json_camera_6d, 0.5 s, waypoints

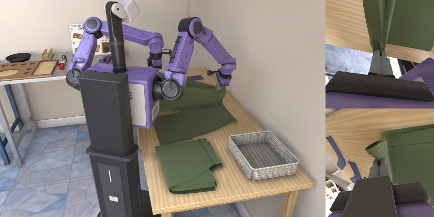R 337 -127 1589, -8 52 85, 18 85 -50, 6. L -35 -171 1470, 0 83 57, 19 55 -81, 4. Base. Camera 815, -2 -87 -49
{"right": {"position": [0.337, -0.127, 1.589], "rotation": [0.981, -0.111, 0.160, 0.177, 0.846, -0.502], "gripper": 0.006}, "left": {"position": [-0.035, -0.171, 1.470], "rotation": [0.982, -0.109, 0.152, 0.187, 0.555, -0.811], "gripper": 0.004}, "base": [0.000, 0.000, 0.000]}

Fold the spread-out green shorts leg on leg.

{"right": {"position": [0.342, -0.107, 1.564], "rotation": [0.981, -0.115, 0.159, 0.173, 0.886, -0.431], "gripper": 0.006}, "left": {"position": [-0.026, -0.138, 1.428], "rotation": [0.982, -0.107, 0.153, 0.186, 0.607, -0.773], "gripper": 0.005}, "base": [0.000, 0.000, 0.000]}
